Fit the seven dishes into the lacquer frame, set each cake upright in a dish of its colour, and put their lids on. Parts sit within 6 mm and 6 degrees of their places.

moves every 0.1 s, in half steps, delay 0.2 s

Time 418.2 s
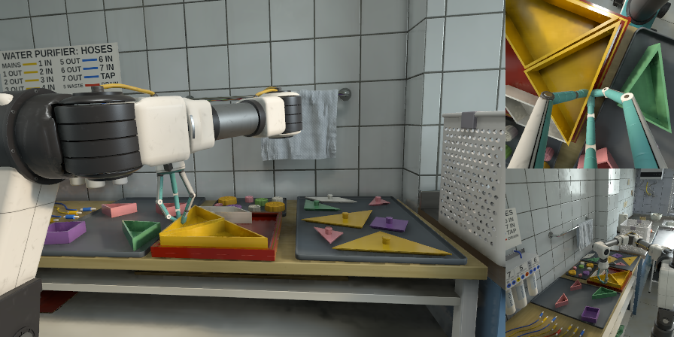C508 R443569471511599498405511530000t500492699i505503699m498504699e513495430

hold
R499500499t500515494i481489491m518488491
Rt500501500i500500501m500500501
Rt500499500i501501500m499500500
Rt500499500i501501500m499501500
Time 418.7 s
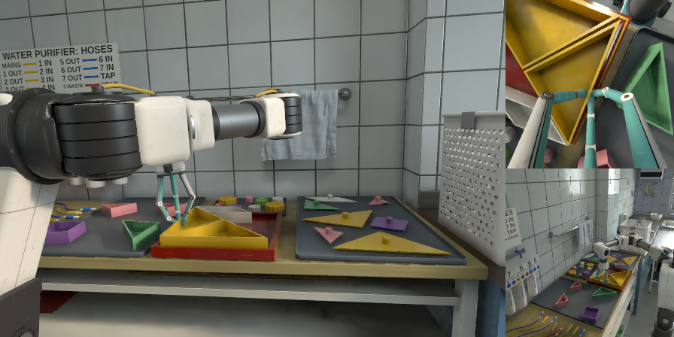C508 R443569471511599498405511530000t500491699i505503699m497504699e513495430

Rt500499499i501501500m499501500
Rt500499499i502502500m498502500
Rt500494499i508505500m491505500
Rt500494501i509506501m489505501
Rt500497501i509505501m488504501
Rt500501501i507504502m491502502
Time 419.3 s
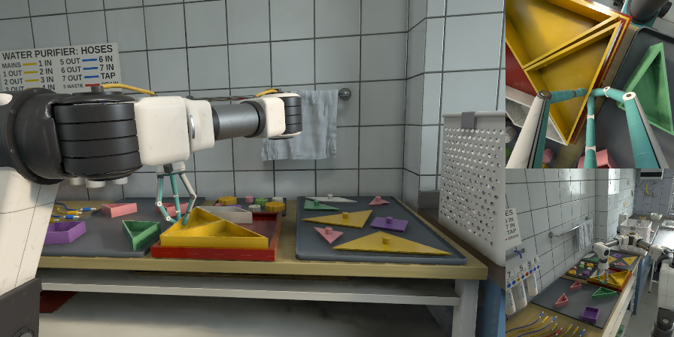C508 R443570471511599498405511530012t500484699i510506698m492507698e512495430

R497496497i506503502m493502502
R497488497i505503502
R497470497m497501501
R497444500i501500501m501499500
R483432509499484501500i497498500m504498500
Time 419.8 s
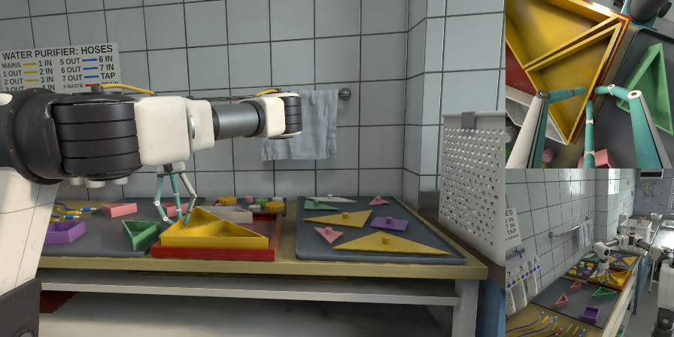C508 R443569471511599498405511530026t500484700i518510700m481510700e512495430

R461438526496458502500i496498499m505498499
R437456545493430504500
R422476561492412503500
R414488567492402506500i499499500e423494554
R412496568493398504500
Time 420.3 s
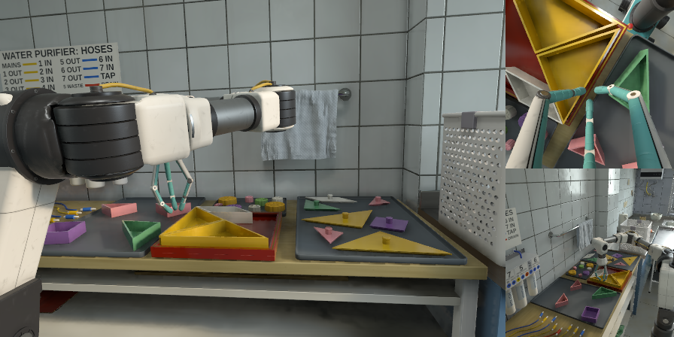C508 R436558476510600498401510504020t500484700i515509700m486508699e505490436

R410498569494396506500
R411498567494396506500
R411498567496396507500
R412498568496396507500
R412498568497396506500
